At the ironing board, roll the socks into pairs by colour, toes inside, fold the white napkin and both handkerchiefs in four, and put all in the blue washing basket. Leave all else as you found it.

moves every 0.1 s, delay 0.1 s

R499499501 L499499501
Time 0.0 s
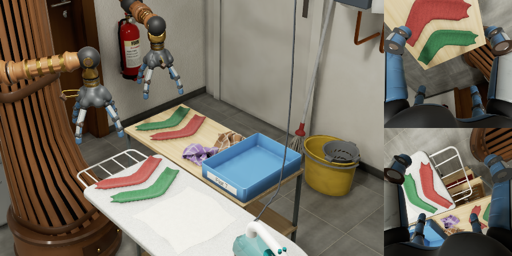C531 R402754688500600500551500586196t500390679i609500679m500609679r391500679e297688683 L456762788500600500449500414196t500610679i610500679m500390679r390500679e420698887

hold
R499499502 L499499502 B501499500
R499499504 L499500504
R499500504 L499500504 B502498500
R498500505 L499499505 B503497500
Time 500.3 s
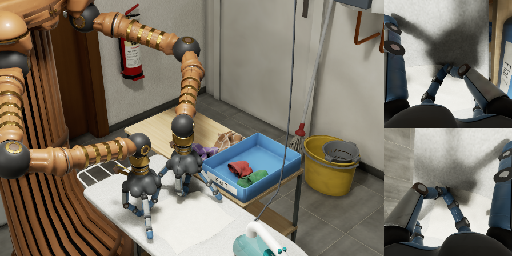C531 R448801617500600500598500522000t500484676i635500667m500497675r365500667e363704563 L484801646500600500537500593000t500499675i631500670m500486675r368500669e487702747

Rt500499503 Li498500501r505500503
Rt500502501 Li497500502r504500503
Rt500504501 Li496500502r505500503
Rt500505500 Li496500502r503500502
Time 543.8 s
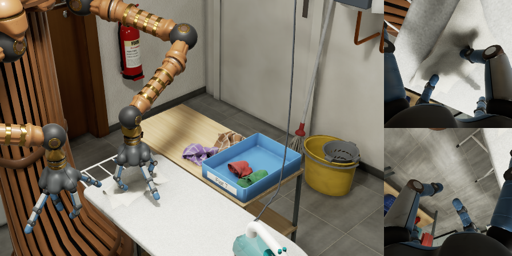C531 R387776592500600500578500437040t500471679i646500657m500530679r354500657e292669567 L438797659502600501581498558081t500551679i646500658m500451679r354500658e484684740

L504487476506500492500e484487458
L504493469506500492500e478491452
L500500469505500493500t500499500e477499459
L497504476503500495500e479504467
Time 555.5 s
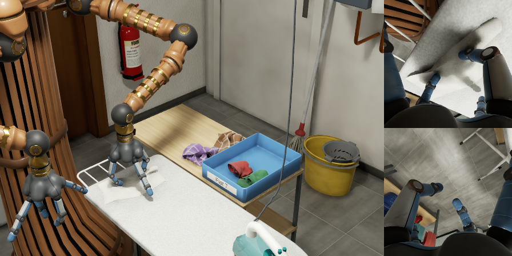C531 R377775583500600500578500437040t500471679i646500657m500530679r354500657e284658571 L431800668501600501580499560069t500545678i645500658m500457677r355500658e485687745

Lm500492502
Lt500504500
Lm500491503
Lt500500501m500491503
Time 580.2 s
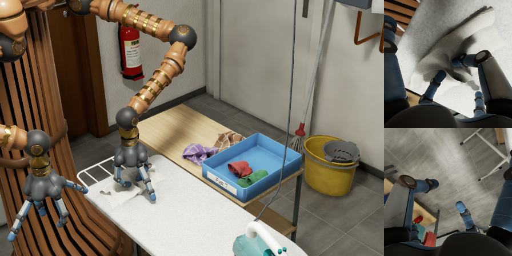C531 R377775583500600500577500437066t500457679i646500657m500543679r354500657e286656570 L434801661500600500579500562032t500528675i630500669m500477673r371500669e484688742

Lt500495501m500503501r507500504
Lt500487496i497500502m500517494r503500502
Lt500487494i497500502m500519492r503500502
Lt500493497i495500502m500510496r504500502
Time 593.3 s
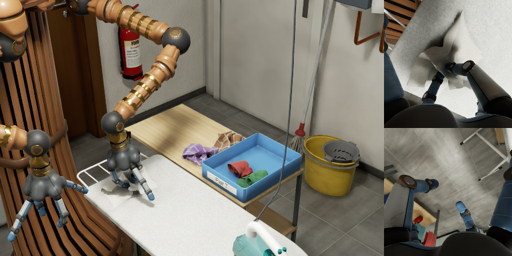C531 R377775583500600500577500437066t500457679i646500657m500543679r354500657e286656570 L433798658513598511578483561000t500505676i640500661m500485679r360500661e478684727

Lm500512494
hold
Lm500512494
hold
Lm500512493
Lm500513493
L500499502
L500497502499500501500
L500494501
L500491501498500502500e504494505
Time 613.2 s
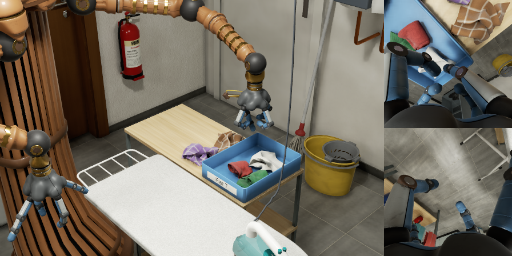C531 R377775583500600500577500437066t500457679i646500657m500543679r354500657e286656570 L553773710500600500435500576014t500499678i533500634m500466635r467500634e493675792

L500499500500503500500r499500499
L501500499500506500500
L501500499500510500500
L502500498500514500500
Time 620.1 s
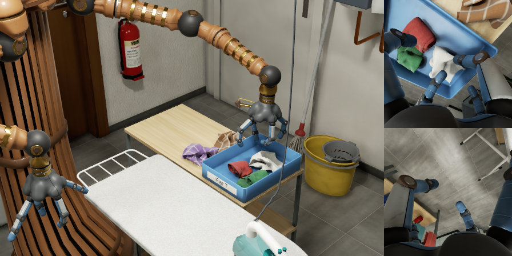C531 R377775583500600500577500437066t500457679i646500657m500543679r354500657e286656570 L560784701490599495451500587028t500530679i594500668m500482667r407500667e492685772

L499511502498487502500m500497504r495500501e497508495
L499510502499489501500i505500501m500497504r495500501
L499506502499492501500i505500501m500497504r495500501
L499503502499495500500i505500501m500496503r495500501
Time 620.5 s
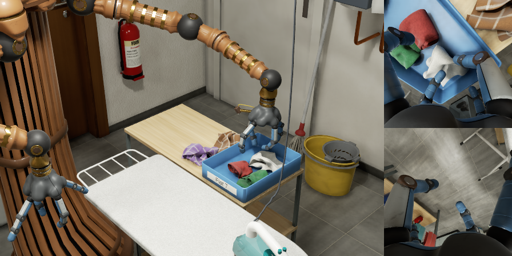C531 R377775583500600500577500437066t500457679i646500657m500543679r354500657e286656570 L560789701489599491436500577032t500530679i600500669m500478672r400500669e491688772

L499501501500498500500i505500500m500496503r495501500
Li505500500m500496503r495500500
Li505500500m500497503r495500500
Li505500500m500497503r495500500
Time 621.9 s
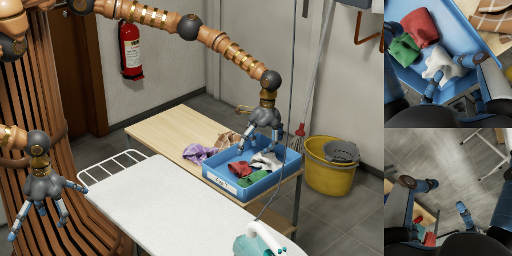C531 R377775583500600500577500437066t500457679i646500657m500543679r354500657e286656570 L560789701489599491435500576040t500530679i622500668m500470679r378500668e491688772

Li505500499r495500499
Li505500499r495500499
Li505500498r495500498
Li505500498r495500498
Li505500498r495500498
Li504500498r496500498
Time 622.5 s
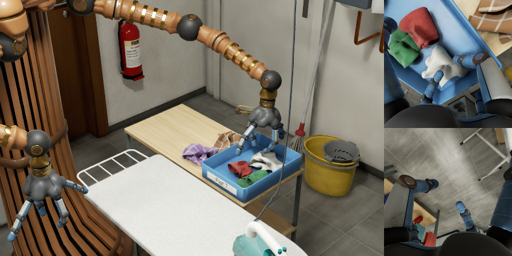C531 R377775583500600500577500437066t500457679i646500657m500543679r354500657e286656570 L560789701489599491435500576040t500530679i632500665m500470679r368500665e491688772

Li504500498r496500498
Li504500498r496500498
Li504500498r496500498
Li504500498r496500498
L499500502i504500498r496500498
L500501503i504500498r496500498
L502503504i503500498r497500498
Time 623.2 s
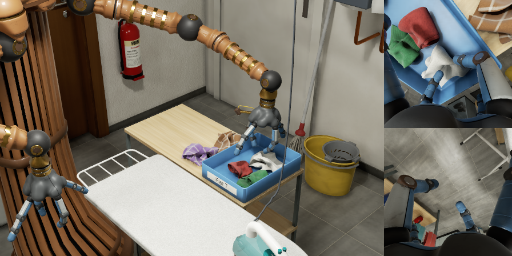C531 R377775583500600500577500437066t500457679i646500657m500543679r354500657e286656570 L560789701489599491435500576040t500530679i639500661m500470679r361500661e491688772

L505507506
L506511508
L504513507
L502514504
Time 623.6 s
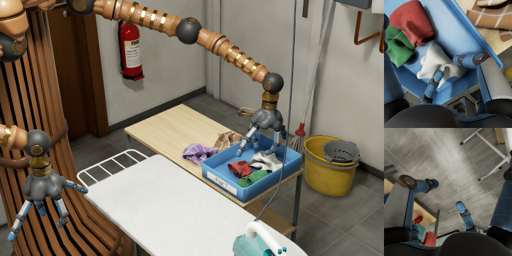C531 R377775583500600500577500437066t500457679i646500657m500543679r354500657e286656570 L563794703489599491435500576040t500530679i639500661m500470679r361500661e489691768

L501515503
L500515502
L499511501
L499507502
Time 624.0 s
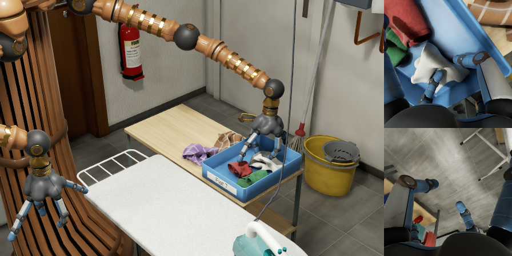C531 R377775583500600500577500436066t500457679i646500657m500543679r354500657e286656570 L563801703489599491435500576040t500530679i639500661m500470679r361500661e487695762

hold
L498500501
hold
hold
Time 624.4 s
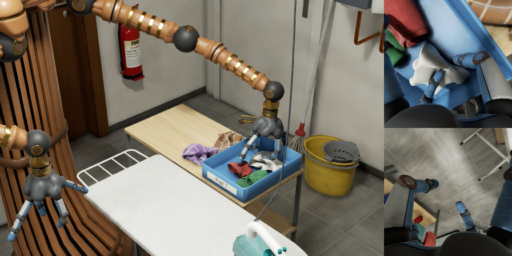C531 R377775583500600500577500437066t500457679i646500657m500543679r354500657e286656570 L563802703489599491435500576040t500530679i639500661m500470679r361500661e487696761

hold
Lt500491500m500506500
hold
Lt500491500m500506500
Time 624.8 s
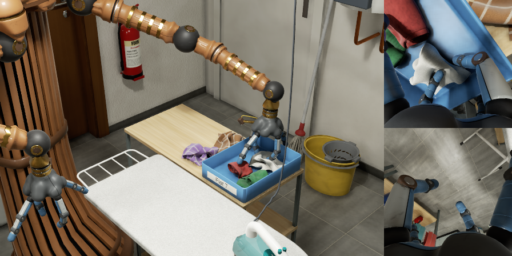C531 R377775583500600500577500437066t500457679i646500657m500543679r354500657e286656570 L564802703489599491435500576030t500523679i639500661m500474679r361500661e487696761

Lt500490500m500506500
Lt500490499m500506500
Lt500489498m500506500
Lt500489496m500507499
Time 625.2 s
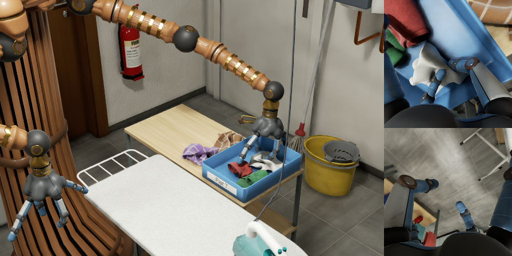C531 R377775583500600500577500437066t500457679i646500657m500543679r354500657e286656570 L564802703489599491435500576012t500511678i639500661m500480679r361500661e487696761

Lm500508498
Lt500495498m500509496
Lm500510496
Lm500510495
Lm500510495
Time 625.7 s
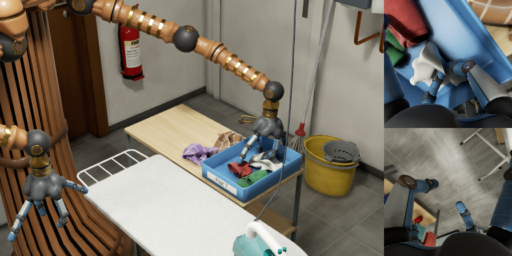C531 R377775583500600500577500437066t500457679i646500657m500543679r354500657e286656570 L564802703489599491435500576000t500507677i639500661m500487679r361500661e487696761

Lm500511495
hold
Lm500511494
Lm500512493
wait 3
L498496501
L499492501
L499486500501500499500
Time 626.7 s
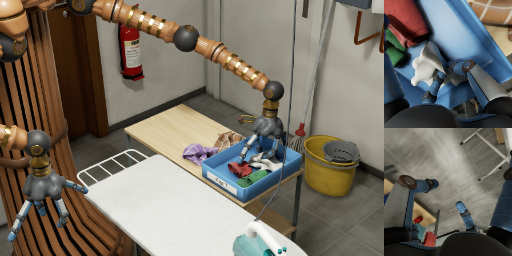C531 R377775583500600500577500437066t500457679i646500657m500543679r354500657e286656570 L564800703489599491435500576000t500507677i639500661m500487679r361500661e487695762

L499481499501500498500
L500476498501500498500e505485506
L501474498501500498500e505483503
L501473497500500497500
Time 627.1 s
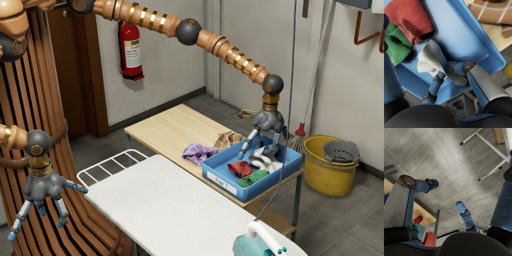C531 R377775583500600500577500437066t500457679i646500657m500543679r354500657e286656570 L564791702493600493435501576000t500507677i639500661m500487679r361500661e490689768

L502474496500500497500
L502474495499500497500
L502474495499500497500
L502473496500500496500
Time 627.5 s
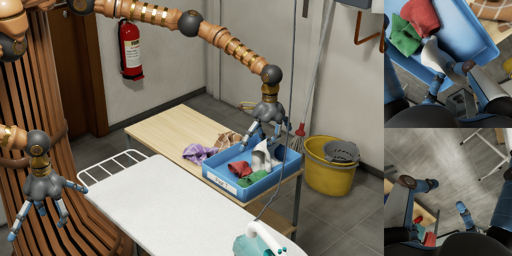C531 R377775583500600500577500437066t500457679i646500657m500543679r354500657e286656570 L566780699498600493435505576000t500507677i639500661m500487679r361500661e492682773

L502473496499499496500e504483503
L502474497498499497500
L502473497498500497500
L502474497498501496500
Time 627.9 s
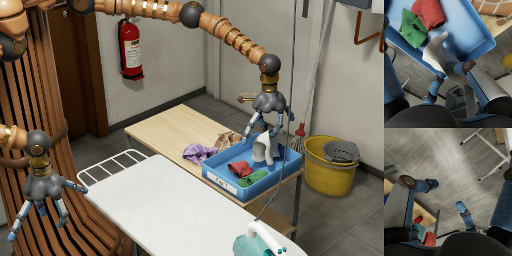C531 R377775583500600500577500436066t500457679i646500657m500543679r354500657e286656570 L567768697504600491435509575000t500507677i639500661m500487679r361500661e494675778

L502474498497500496500
L502476498497500496500
L501479499498500497500e501488504
L500486500498500498500
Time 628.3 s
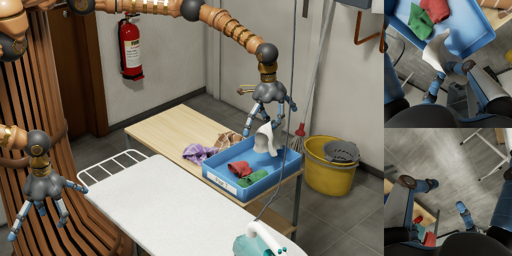C531 R377775583500600500577500437066t500457679i646500657m500543679r354500657e286656570 L569758695510599488436516575000t500507677i639500661m500487679r361500661e494669783

L500491500
hold
L500498501
hold
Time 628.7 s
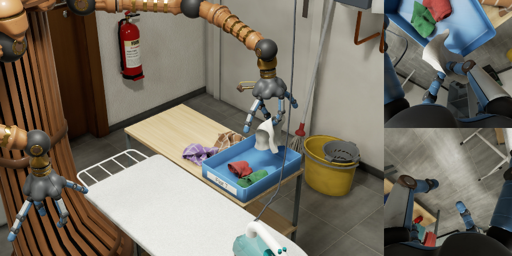C531 R377775583500600500577500437066t500457679i646500657m500543679r354500657e286656570 L569756695511598487436517575000t500507677i639500661m500487679r361500661e495668783

hold
hold
hold
hold
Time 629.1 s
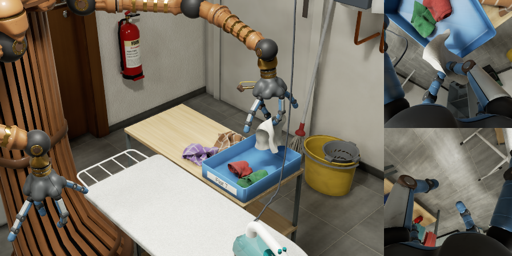C531 R377775583500600500577500437066t500457679i646500657m500543679r354500657e286656570 L569756695511598487436517575000t500507677i639500661m500487679r361500661e495668783

hold
hold
hold
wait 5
L501499498499499499500
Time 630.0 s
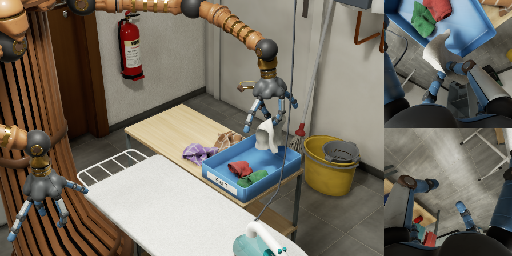C531 R377775583500600500577500437066t500457679i646500657m500543679r354500657e286656570 L569756695511598487436517575000t500507677i639500661m500487679r361500661e495668783

L504500494498499498500
L507500487496498496500
L511499479494497494500
L515499474493496493500
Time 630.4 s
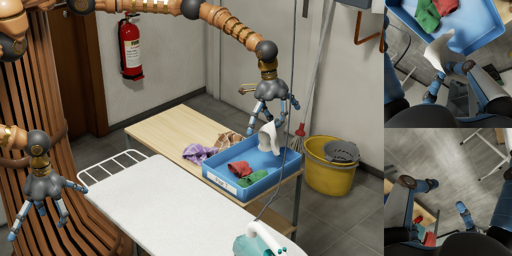C531 R377775583500600500577500437066t500457679i646500657m500543679r354500657e286656570 L573756688516597482435525572000t500507677i639500661m500487679r361500661e494670780

L517499471492495492500e499506481
L518500469491494490500e500506479
L519501468491494490500e498509477
L519504467491493490500
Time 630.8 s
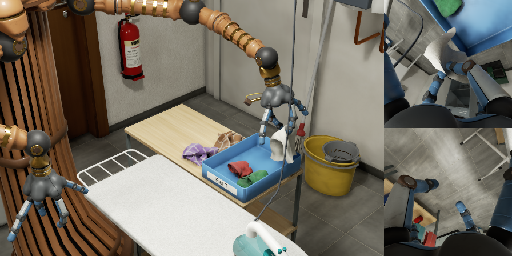C531 R377775583500600500577500436066t500457679i646500657m500543679r354500657e286655570 L581756673530591472433541562000t500507677i639500661m500487679r361500661e494672772

L518508469492493490500
L514512475493494491500
L508519483495494493500
L505528490496495494500
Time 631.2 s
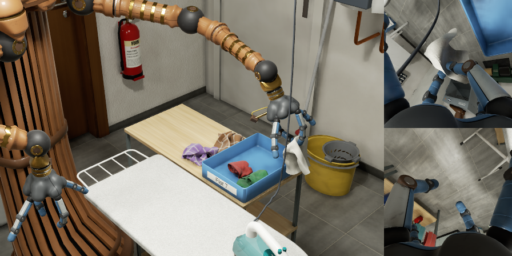C531 R377776583500600500577500437066t500457679i646500657m500543679r354500657e286656570 L588762661542585468433553551000t500507677i639500661m500487679r361500661e492679762

L502536495497497495500e492523484
L497534502e494519491
L493526509e497514502
L492516511
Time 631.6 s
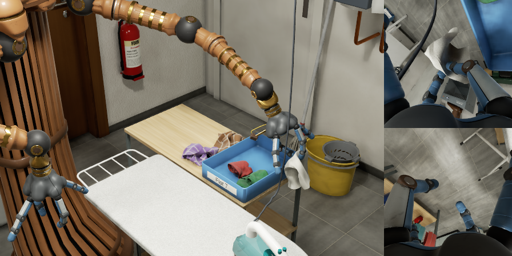C531 R377776583500600500577500437066t500457679i646500657m500543679r354500657e286656570 L588777661547582467433557548000t500507677i639500661m500487679r361500661e490686760

L493509509
L496503505
hold
hold
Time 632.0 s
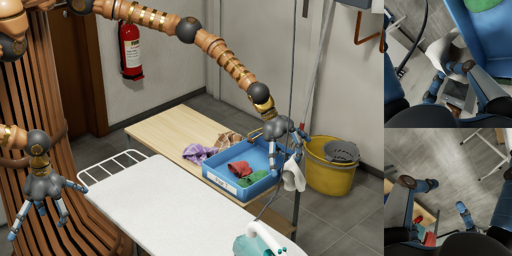C531 R377775583500600500577500436066t500457679i646500657m500543679r354500657e286656570 L586779663547582466434558548000t500507677i639500661m500487679r361500661e490687763

hold
hold
hold
hold
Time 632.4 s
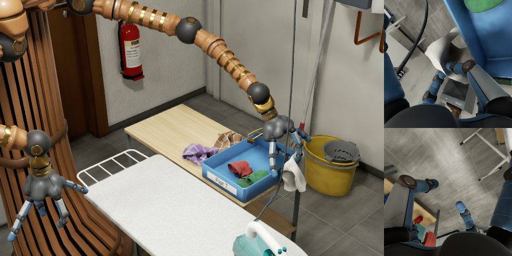C531 R377775583500600500577500437066t500457679i646500657m500543679r354500657e286656570 L586779663547582467434557548000t500507677i639500661m500487679r361500661e490687763

L500498503
hold
L499499502
hold
hold
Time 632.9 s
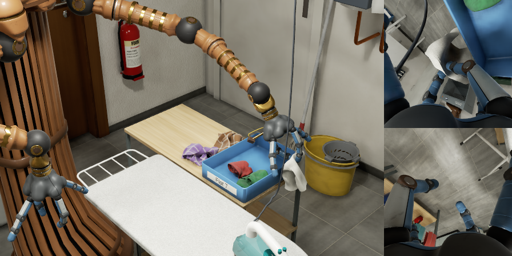C531 R377775583500600500577500437066t500457679i646500657m500543679r354500657e286656570 L587779663547582467434557548000t500507677i639500661m500487679r361500661e490687763

hold
hold
hold
hold
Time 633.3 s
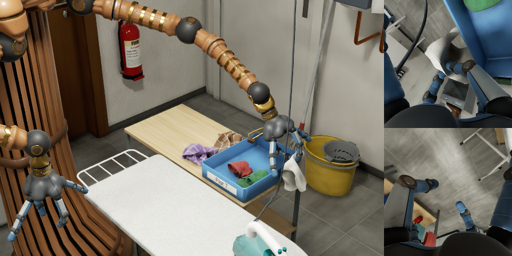C531 R377775583500600500577500437066t500457679i646500657m500543679r354500657e286656570 L587779663547582467434557548000t500507677i639500661m500487679r361500661e490687763

L498499503
L497499505500500501500
L496499509501501501500
L494499511501503501500
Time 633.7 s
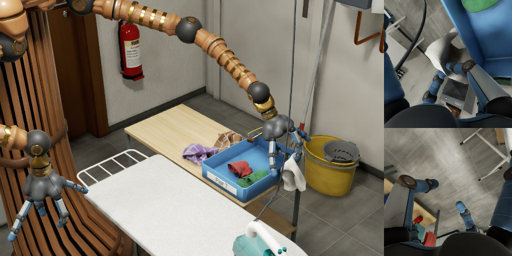C531 R377775583500600500577500437066t500457679i646500657m500543679r354500657e286656570 L586780665546583467433556549000t500507677i639500661m500487679r361500661e490687765

L493500514501504502500
L492501515501503503500
L492502516501503503500
L492502515502504502500
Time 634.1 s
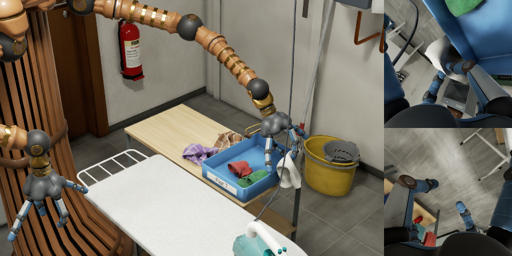C531 R377775583500600500577500437066t500457679i646500657m500543679r354500657e286656570 L583780671541585466434553553000t500507677i639500661m500487679r361500661e491687772

L493502515502504503500
L492502515501503504500
L493503516501503504500e501500505
L493503515502504505500
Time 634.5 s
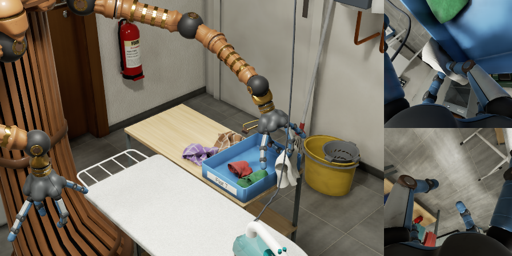C531 R377775583500600500577500437066t500457679i646500657m500543679r354500657e286656570 L580782677535587466435549558000t500507677i639500661m500487679r361500661e491687778

L493503515502504505500
L493505515501504505500
L493505514501504504500
L493505515502503504500
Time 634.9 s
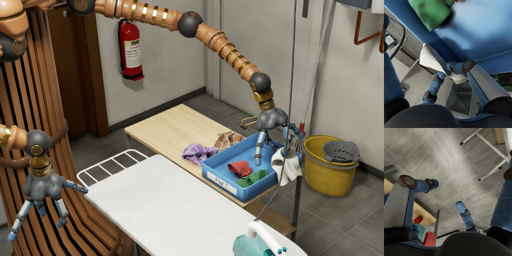C531 R377775583500600500577500436066t500457679i646500657m500543679r354500657e286656570 L577784683527590466436543563000t500507677i639500661m500487679r361500661e491688781

L493505514503503505500
L492506513503503505500
L492507513503503505500
L493507513503503505500
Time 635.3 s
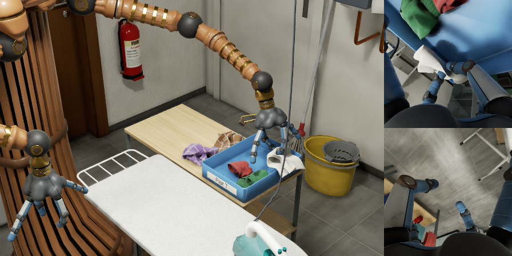C531 R377775583500600500577500437066t500457679i646500657m500543679r354500657e286656570 L574788689519593469436536568000t500507677i639500661m500487679r361500661e491690782

L493507513504503505500
L492507512504503505500
L492507512503502505500
L492507512504502505500
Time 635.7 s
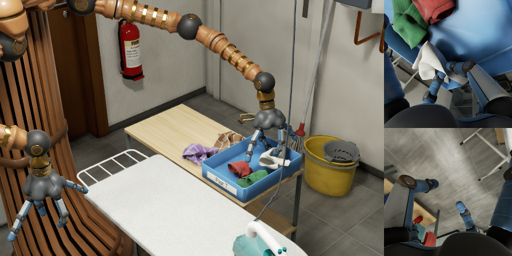C531 R377775583500600500577500437066t500457679i646500657m500543679r354500657e286656570 L571791694511596474436527572000t500507677i639500661m500487679r361500661e490691781

L492507512504502504500
L492508511504501504500
L492508512504501505500
L491508511504501505500e500501486
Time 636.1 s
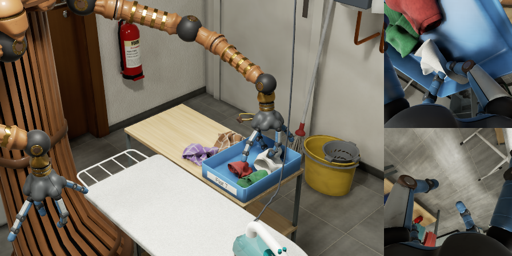C531 R377775583500600500577500436066t500457679i646500657m500543679r354500657e286656570 L567795699504598479437518575000t500507677i639500661m500487679r361500661e490693779

L492507510504501504500
L493506508504501503500
L495504506503501502500
L496502504
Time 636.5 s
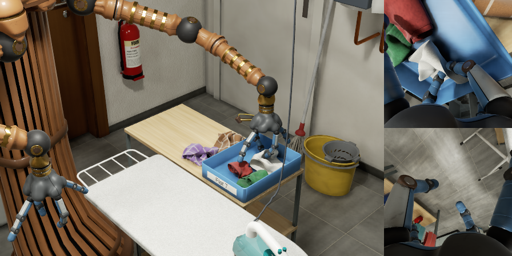C531 R377775583500600500577500437066t500457679i646500657m500543679r354500657e286656570 L564798702499599485437511577000t500507677i639500661m500488679r361500661e490693777

L498500503
hold
hold
hold
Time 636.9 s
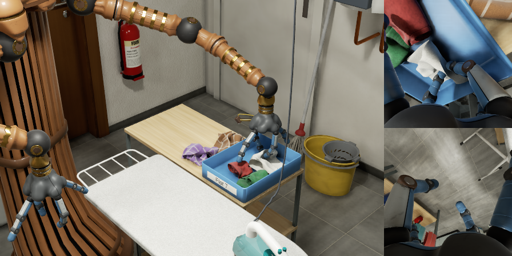C531 R377775583500600500577500437066t500457679i646500657m500543679r354500657e286656570 L564799702499599485437511577000t500507677i639500661m500488679r361500661e490693777

hold
hold
L499500501
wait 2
L499499501
hold
L499499501500500501500
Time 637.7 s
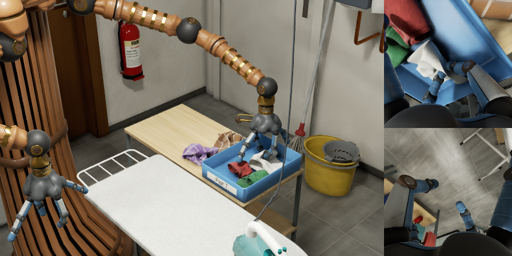C531 R377775583500600500577500437066t500457679i646500657m500543679r354500657e286656570 L564799702499599485437511577000t500507677i639500661m500488679r361500661e490693776

L498500502501500502500
L498502503502500503500
L498503504502501504500
L498502504502501505500
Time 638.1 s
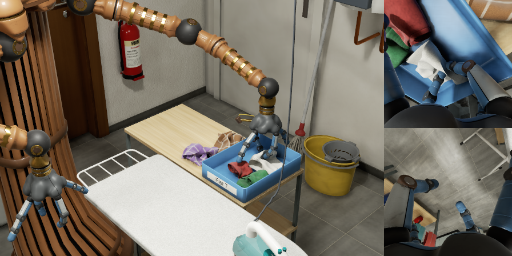C531 R377775583500600500577500436066t500457679i646500657m500543679r354500657e286656570 L564800703495599487437507577000t500507677i639500661m500488678r361500661e489694771

hold
hold
hold
hold
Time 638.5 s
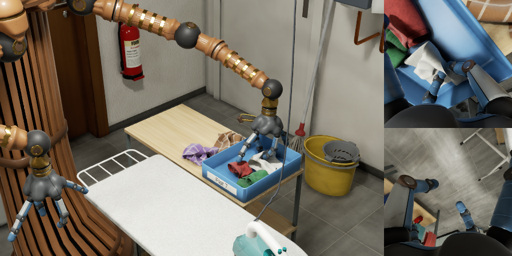C531 R377776583500600500577500437066t500457679i646500657m500543679r354500657e286656570 L563800703491599489437503578000t500507677i639500661m500488678r361500661e488694768

Lt500508500m500494501
hold
Lt500510501m500494501
Lt500507502m500494500
